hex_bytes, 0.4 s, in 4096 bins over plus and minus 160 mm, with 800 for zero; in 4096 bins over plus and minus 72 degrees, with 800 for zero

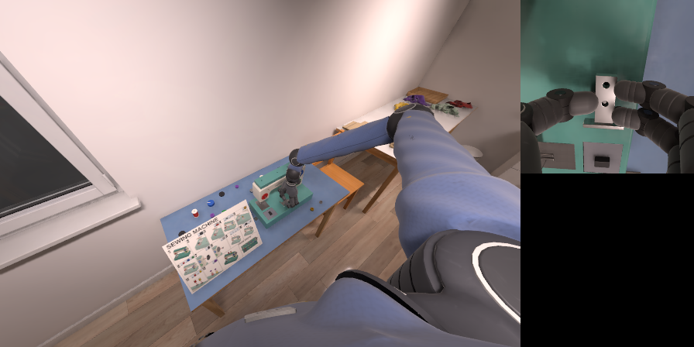R 162 911 648, -5 100 0, 57 3 -82, 14, tips 0 -21 160, 15 16 160, -15 16 160. Base. Head -20 45. Camera 1745, 0 71 70, 100 0 0

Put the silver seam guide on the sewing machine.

80681282B800800800FF4800800800800800800800800800800800800800800
